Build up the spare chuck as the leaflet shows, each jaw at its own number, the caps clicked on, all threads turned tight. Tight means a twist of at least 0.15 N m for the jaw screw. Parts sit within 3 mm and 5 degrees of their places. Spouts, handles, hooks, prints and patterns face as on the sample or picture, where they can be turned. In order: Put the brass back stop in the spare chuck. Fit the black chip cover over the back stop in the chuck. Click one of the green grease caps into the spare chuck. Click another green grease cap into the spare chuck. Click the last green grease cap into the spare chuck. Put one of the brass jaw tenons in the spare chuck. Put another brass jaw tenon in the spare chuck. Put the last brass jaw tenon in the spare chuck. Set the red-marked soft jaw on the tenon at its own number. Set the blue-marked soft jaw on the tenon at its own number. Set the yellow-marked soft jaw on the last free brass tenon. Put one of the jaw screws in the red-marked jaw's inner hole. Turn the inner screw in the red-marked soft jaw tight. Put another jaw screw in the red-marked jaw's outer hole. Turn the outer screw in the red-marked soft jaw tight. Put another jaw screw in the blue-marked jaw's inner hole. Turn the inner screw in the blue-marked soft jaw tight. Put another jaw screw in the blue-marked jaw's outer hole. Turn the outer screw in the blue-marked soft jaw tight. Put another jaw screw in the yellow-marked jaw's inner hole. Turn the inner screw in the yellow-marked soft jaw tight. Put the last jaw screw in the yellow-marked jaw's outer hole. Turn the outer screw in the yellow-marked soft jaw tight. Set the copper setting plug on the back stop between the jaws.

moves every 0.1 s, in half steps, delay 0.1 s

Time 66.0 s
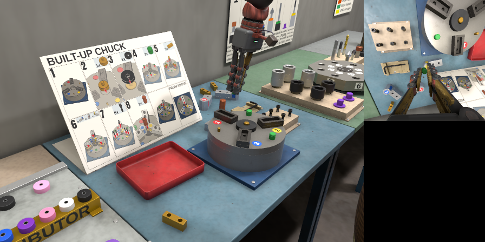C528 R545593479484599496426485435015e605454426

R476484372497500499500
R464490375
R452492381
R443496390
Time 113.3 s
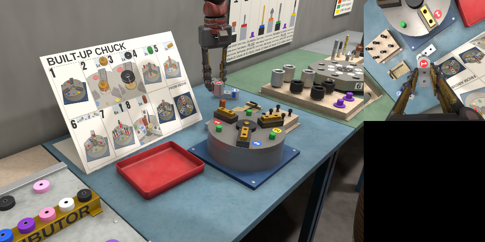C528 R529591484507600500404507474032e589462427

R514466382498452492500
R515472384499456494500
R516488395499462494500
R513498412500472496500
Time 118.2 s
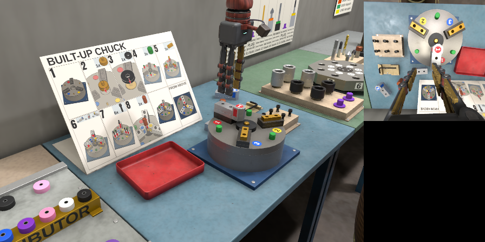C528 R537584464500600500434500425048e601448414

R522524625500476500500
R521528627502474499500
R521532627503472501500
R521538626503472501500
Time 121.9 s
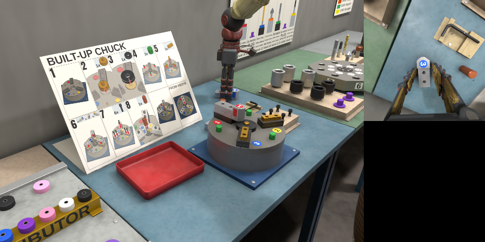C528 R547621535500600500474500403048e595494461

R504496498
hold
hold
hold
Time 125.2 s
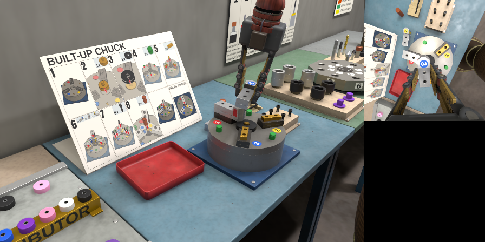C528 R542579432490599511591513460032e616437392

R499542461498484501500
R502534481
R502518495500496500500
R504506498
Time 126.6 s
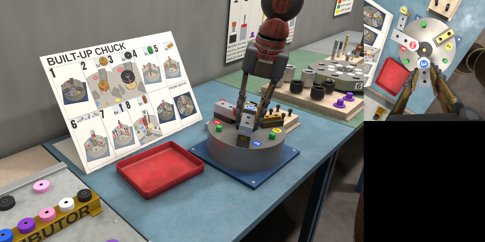C528 R541590422488599509595514473032e611440391

R503502501
R500498504
R497494508
R497496508496500497500
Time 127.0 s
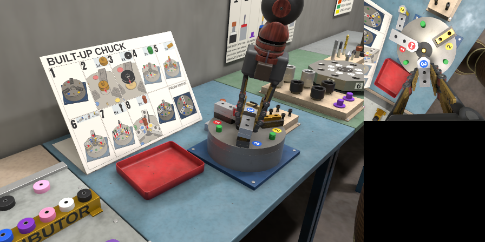C528 R541592423488599509595514472032e609441392

R497498508494500492500
R496502506491500486500
R498504505493500486500
R499506503495500489500
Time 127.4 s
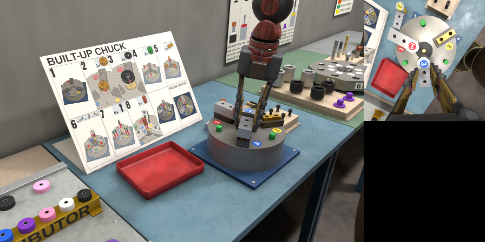C528 R541593423494600503596507472032e605442395

R501506502
R503508501502500499500
R503508501
R503504501
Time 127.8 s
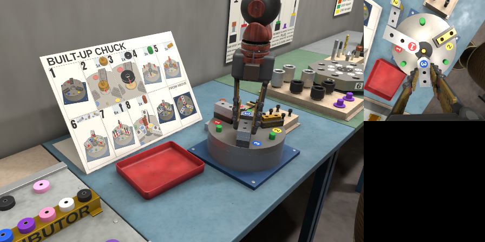C528 R540595424499600500596501472032e602444397

Re481502507
hold
hold
R503500501
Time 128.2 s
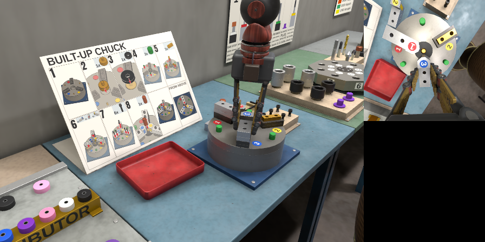C528 R540595424500600500596500472032e601444397

R503498501500502500510
hold
hold
hold
hold
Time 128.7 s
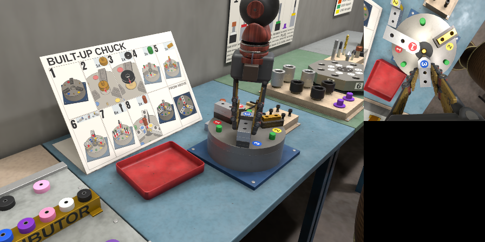C528 R540595424500600500596500471038e601444397

hold
hold
R504494498
R504490498
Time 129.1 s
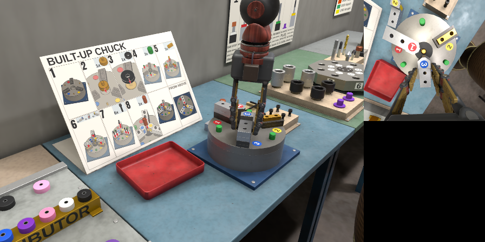C528 R540595424500600500596500471042e601444397

R504480498
R503470501
R501454506
R500444518500502500506
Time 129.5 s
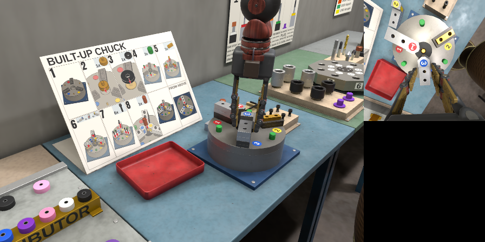C528 R541592424500600500596500471042e603443396

R494444543500506500500
R487452570500512500500
R482464597500516500500
R480474612500520500500
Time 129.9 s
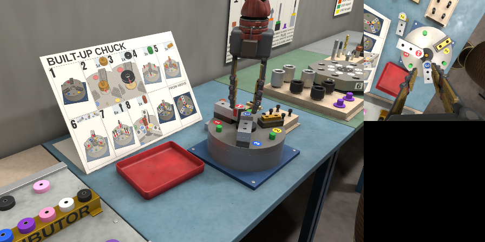C528 R539582432499600500594501467042e606440397

R479490617500522500500
R479506619502526499500
R481530613502526499500
R482550606503526501500
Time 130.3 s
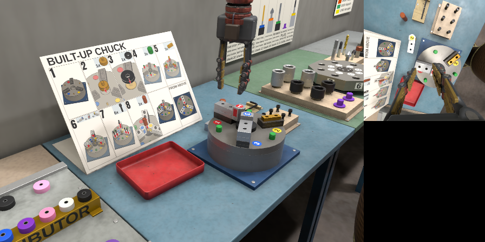C528 R534580455500600499588500453048e601445409

R484572587503524501500
R489586565503522501500
R495590540503518501500
R497580521503512501500
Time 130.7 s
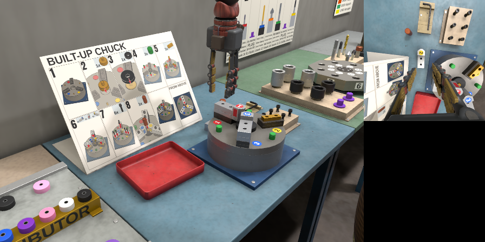C528 R531594474500600499579499439048e593457422

R500562509503508501500
R501542502
R504522498
R504510498
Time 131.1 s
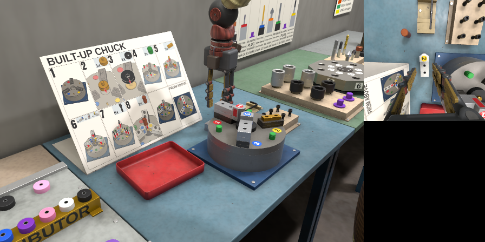C528 R530608477501600499575499434048e588465428

R502502499501502502500
hold
R502496499
hold
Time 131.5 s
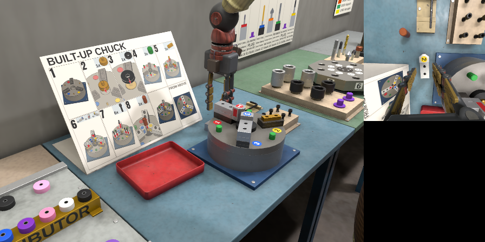C528 R530609477500600500574500433048e587466428

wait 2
R502500499
R502504499
R503516501
R503526501
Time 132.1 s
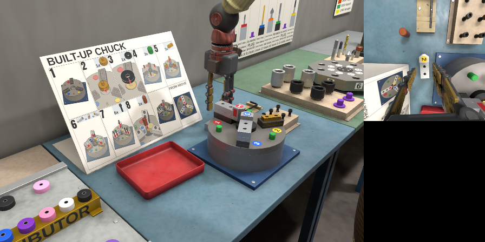C528 R530610477500600500574500433048e587466428

R504534500
R504532498
R504522498
R502510499
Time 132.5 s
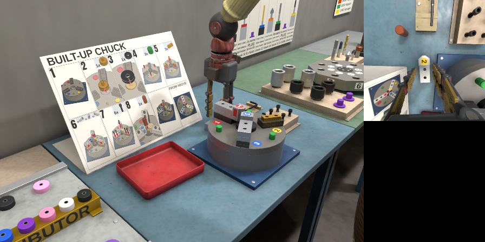C528 R530617477500600500574500433048e585470430

hold
hold
R504496498500500500474
hold
hold
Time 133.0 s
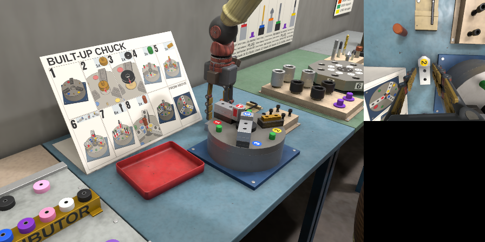C528 R530618477500600500574500433048e584471431

hold
hold
hold
hold
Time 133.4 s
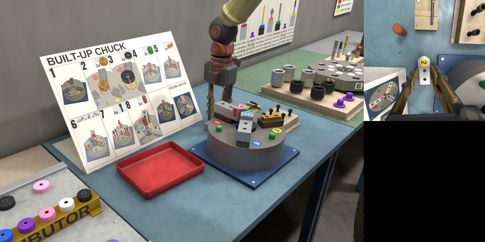C528 R530618477500600500574500433032e584471431

hold
hold
hold
R502494499
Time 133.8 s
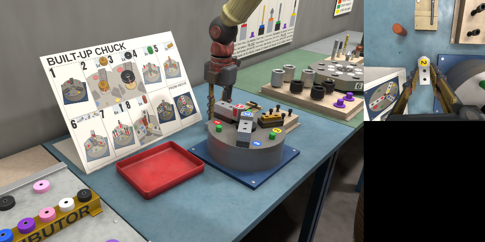C528 R530618477500600500574500433032e584471431

R502488499
R502476499
R503462501
R501440502501504502500
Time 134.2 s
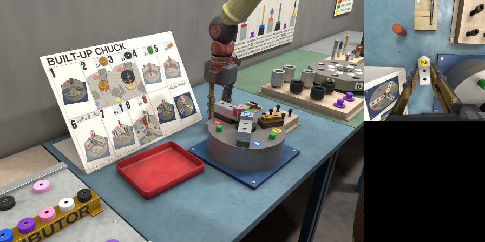C528 R530617477500600500574500433032e585471430

R502424499500510500500
R503422496502530499500
R506432495502550499500
R511440490503564501500
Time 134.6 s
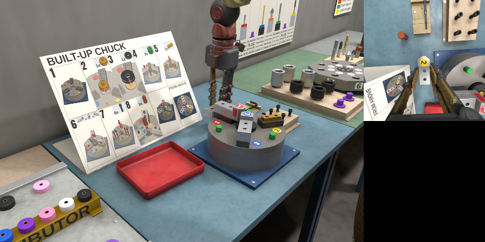C528 R530604476500600501564500423032e589463427

R512442488503570501500
R515444484503574501500
R516450483502578499500
R518454482504578498500
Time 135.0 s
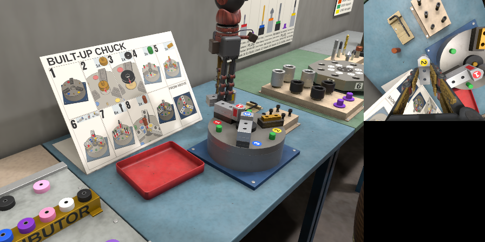C528 R532594474500600503520503402032e593456422

R519456480503578496500
R518458478502576499500
R522462476502576499500
R523464478501578497500
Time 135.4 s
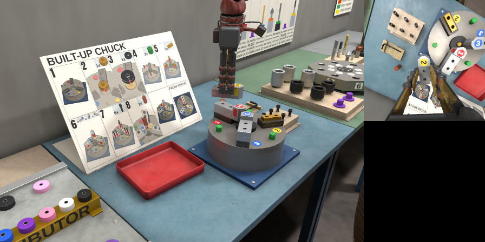C528 R536587470503600504466504406032e597451417

R524466475501578497500
R524468475501578497500
R525470473501576497500
R525470473500576496500
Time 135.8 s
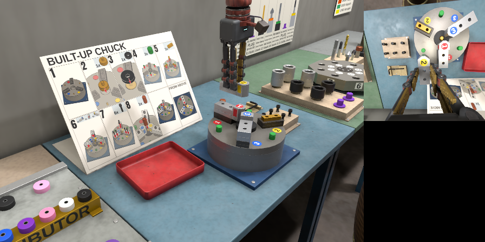C528 R540582465506600503422506437032e601447413

R526474472498578496500
R526476472498578496500
R528478471498578496500
R527480469498576496500
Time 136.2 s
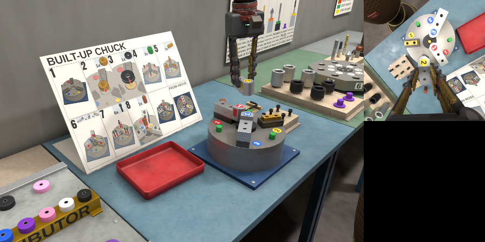C528 R545578460509600498401508486032e604444410

R529482468498576496500
R530486466498578496500
R530490466497578499500
R530494466497578499500
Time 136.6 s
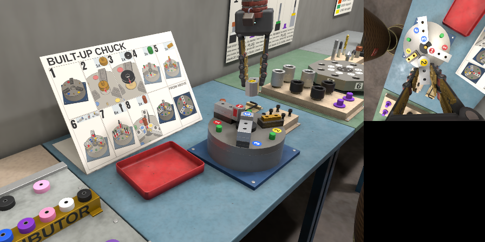C528 R551576453508599493409510539032e608441407

R533500466497576499500
R532508465496574497500
R528518466495572498500
R523524473496564500500
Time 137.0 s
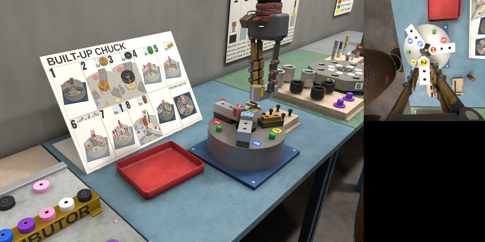C528 R556579446503599488441512580032e614439405

R518528482497554499500
R513526489500540500500
R506520495500526500500
R504510498498512501500
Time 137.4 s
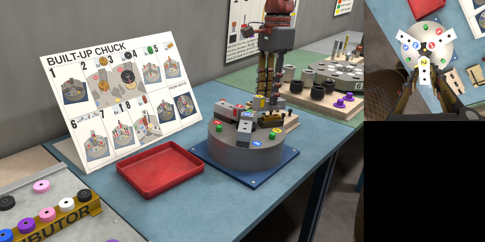C528 R559585443499599486473513595032e614440405

R504504498498504501500
hold
hold
hold
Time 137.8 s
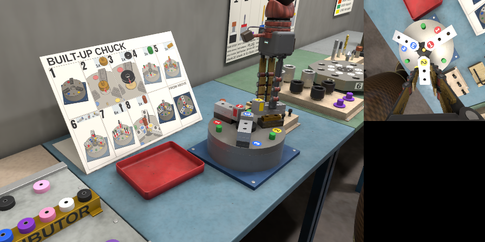C528 R559588443498599485476514596032e613441406

hold
hold
R503494501
R504498500
R504502500500500500500
